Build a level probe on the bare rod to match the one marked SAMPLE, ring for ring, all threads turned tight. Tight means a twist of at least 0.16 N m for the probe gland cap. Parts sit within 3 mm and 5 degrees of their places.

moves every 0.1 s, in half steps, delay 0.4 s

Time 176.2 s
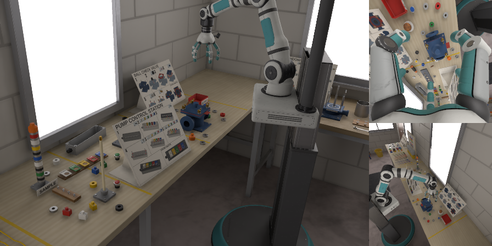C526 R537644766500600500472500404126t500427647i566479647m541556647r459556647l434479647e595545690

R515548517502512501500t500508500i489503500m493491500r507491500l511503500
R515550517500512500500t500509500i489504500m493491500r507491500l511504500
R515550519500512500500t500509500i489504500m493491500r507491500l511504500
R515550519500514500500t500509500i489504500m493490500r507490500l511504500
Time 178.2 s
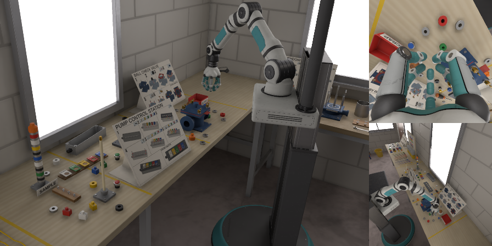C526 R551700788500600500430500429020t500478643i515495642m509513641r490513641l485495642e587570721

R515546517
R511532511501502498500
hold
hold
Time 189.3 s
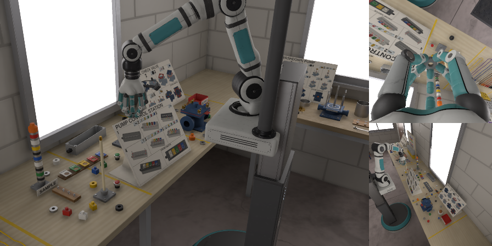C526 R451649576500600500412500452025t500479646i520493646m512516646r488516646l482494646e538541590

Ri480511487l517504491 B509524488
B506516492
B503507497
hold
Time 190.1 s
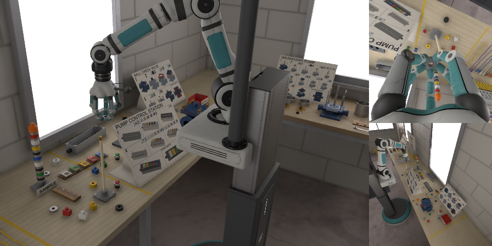C526 R430649568500600500409500459025t500479646i521493646m512516646r488516646l482494646e521540578

R483520464
R481524460
R483520467
R492510481
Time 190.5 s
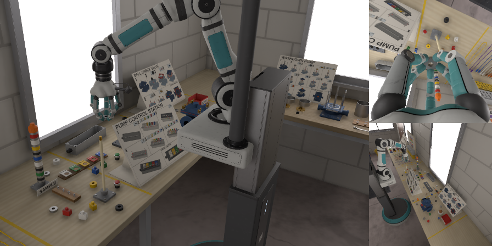C526 R430649568500600500409500459025t500479646i521493646m512516646r488516646l482494646e520541577

R501502496
R504498501499500502500
hold
R502500501
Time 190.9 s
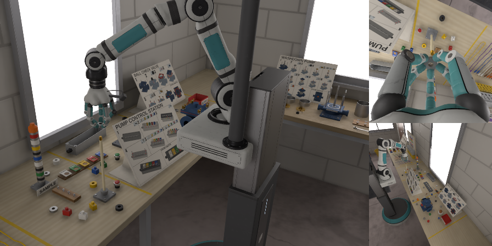C526 R425655560500600501409501459025t500479646i521493646m512516646r488516646l482494646e514543574

R505518504
R508534506
R506538505
R503532502
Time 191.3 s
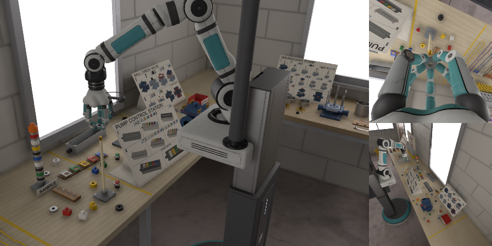C526 R425655560500600500409500459025t500479646i521493646m512516646r488516646l482494646e514543574

R502526501
R504518501
R504512501
R504510501
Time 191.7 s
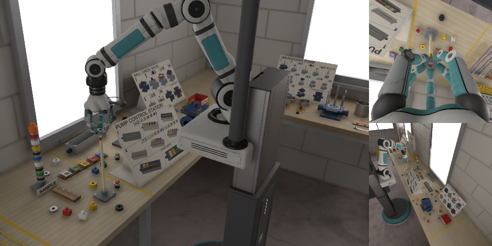C526 R426662560500600500409500459025t500479646i521493646m512516646r488516646l482494646e511545574

hold
hold
Rt499514493m486482487r518482484l516504492
hold
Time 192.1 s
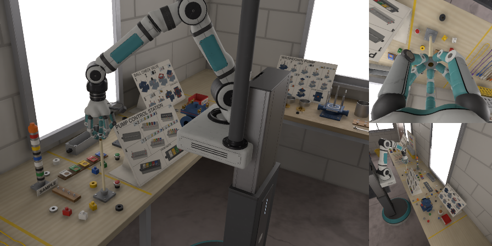C526 R426666561500600500409500459025t500479646i521493646m512516646r488516646l482494646e509546574

hold
R503498500
R503508500504500498500t499511494i483510490m488485490r516484487l512503494
R501526498512500494500t499509495i486509491m490487491r514486488l510502495
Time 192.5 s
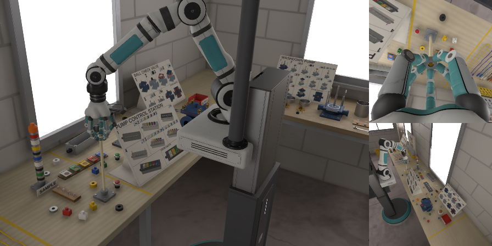C526 R426667561500600500409500459025t500479646i520493646m512516646r488516646l482494646e509546574

R500540497520502488500t499508496i487509493m491489493r513488490l508501496
R499544494526504482500t499507497i489508494m492490494r512489492
R499542494531504483500t499506497i490508494m493490494r511489492l507501496
R499544494531504483500t499506497i490507495m494491495r510490493l507502497
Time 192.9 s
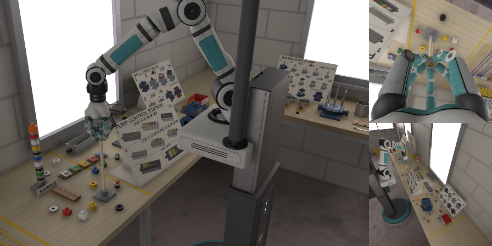C526 R426668561501600502409502459025t500479646i521493646m512516646r488516646l482494646e506547573

R499548494529504482500t499507497i492506496m496492496r509490494l507503497
R499550494530504480500m498493497r506490494l507505496
R499550494530504480500t499508496i493505497m499494498r505491495
R499550494529506482500t499508496i494504497m500495499r504491496l508506496
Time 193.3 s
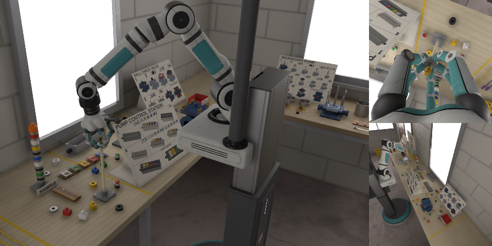C526 R425677560513597522409521464025t500477647i520494645m510516645r490517645l480492647e494557565

R500558497521506486500i494502497r503492496l509507495
R500570500509506495500t499510496i494499498m501498500r502493497
R502584501503508500500i495497499r501494498
R502596501500510500500
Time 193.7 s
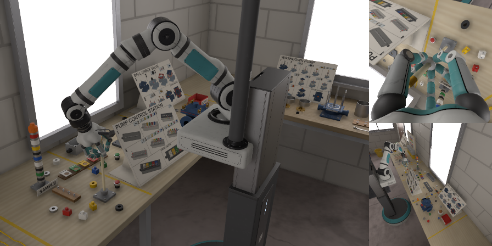C526 R425687559528587542413541474024t500475647i520496645m510514644r491515644l478491648e482571557

R502604501497510500500t499510495i494497498m499499500r500494498
R502602501499510502500
R502588501499510502500t499510495i494497498m499500500r499493498l511505494
R502568501499508502500
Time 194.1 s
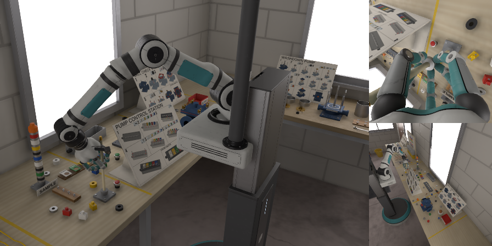C526 R425703559534582546413546482024t500475648i520496645m511513645r491515644l477492648e474585555

R502546501t500505498i497498499r499496499l506502497
R503522500t500500501i500501500m500499500r501500500l500500501
R503506500t500499500i501500500m501500500r500501500l499500500
R505500496m501501501r499501500
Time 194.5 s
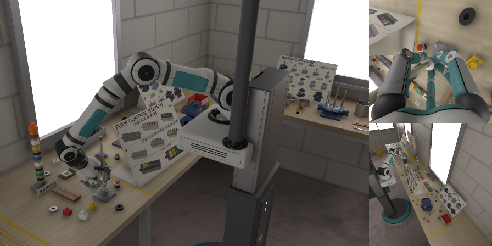C526 R424723559538582543412547488024t500475647i520495646m511514645r491515644l477493648e469600554

Rt500499499i501499500m502502501l500500499
R506498499i502499500m503503501r499501500l499499500
Rt500495500i505498500m506507501r497504500l495498500
Rt500495500i507497501m510513502r493508501l494498500
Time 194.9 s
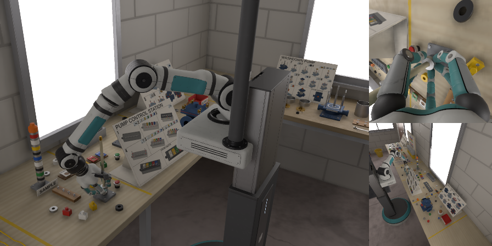C526 R424728559538582543412546489025t500473648i520495646m511513645r491516645l476492648e468602554

Rt500497499i507497501m511515502r491509501l495499499
Rm507511502r494505501l498499499
Rm501503500
R495494494496500502500i501499500m498499500r500500501
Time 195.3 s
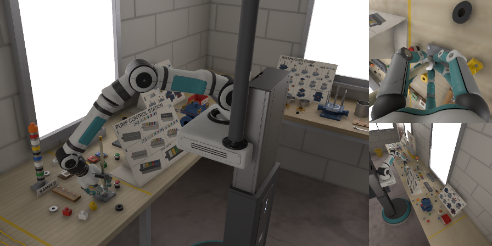C526 R425728558538582543412546489031t500470647i523494646m512515644r489519645l473491648e468602554

R486486482491500508500m498498500
R473476469485500513500
R462466455478498518500
R455462447473496522500
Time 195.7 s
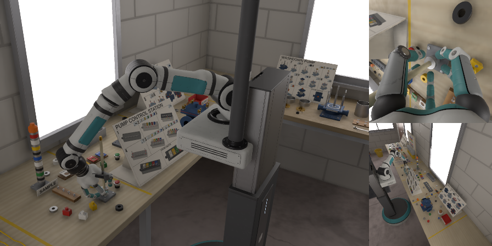C526 R425728558538582542412546489048t500469646i529491647m520527646r482525646l470490647e468601554

R456462446470492522500
R466462443471488521500t500503500i498501500m498498500r501498500l502501500
R482464438471488521500t500503499i496501498m498497499r503496498l505502498
R508470438471488521500t500501500i499500500m500499500r501499500l502501500
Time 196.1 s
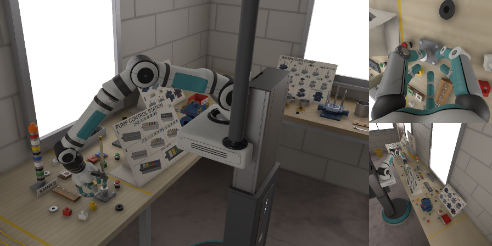C526 R417723550528591531408534483046t500469646i529491647m518525646r482525647l470490647e471594554

R540480445473486522500t500501500i499500500m500499500r501499500l502501500
R567494463478486518500t500503499i495502498m497496498r503496498l505502498
R588510487487486510500t500499500i501500500m500501500r500499500l501500500
R592526515496484502500t500500501i501500501m500500501r499501501l499499501
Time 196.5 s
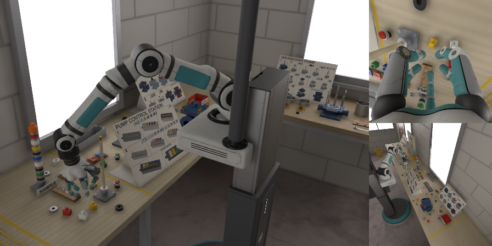C526 R410716536511599512406514470041t500471646i527491646m517524646r483523646l473491646e476583554

R584538542498482499500t500499501
R567540554500484500500
R548534552500490500500l499500500
R529524538500494500500
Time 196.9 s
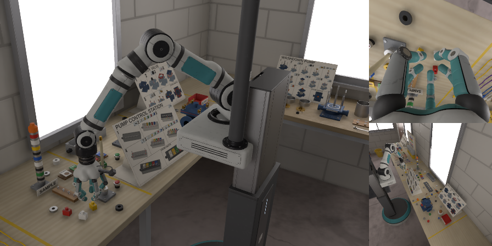C526 R425716530499600500409499459038t500472646i525492645m516522645r485521645l476492646e484572554

R514510518
hold
hold
hold
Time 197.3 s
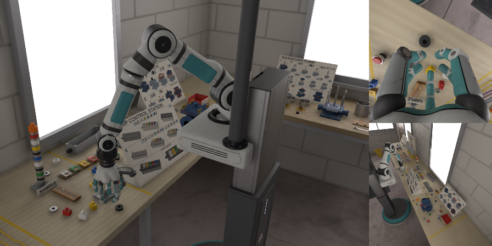C526 R438724540500600499414499450041t500471647i527491647m517523647r483523647l473491647e483571557

R518510499
R534522499501500498500
R537534498
R528542499
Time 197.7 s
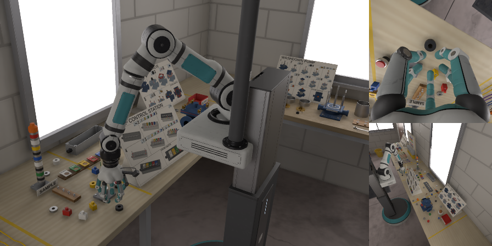C526 R438725541499600500414499449041t500471647i527491647m517523647r483523647l473491647e483571557

R517542501
R507532501t500502500i498500500m499498500r502498500l502501500
R504520501t500505500i495501500m497496500r503495500l505502500
R502508501t500505500m497496500r503495500
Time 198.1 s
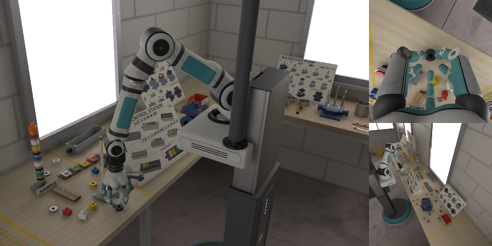C526 R445732541500600500414500449041t500471647i527491647m517523647r483523647l473491647e481575554

Rt500505500i495502500m496496500r503496500l505502500
R504504501t500505500i495502500m496496500r504496500l505502500
R504504501t500505500i495502500m497496500r504496500l505502500
Rt500505500i495502500m499500500r501499500l501500500
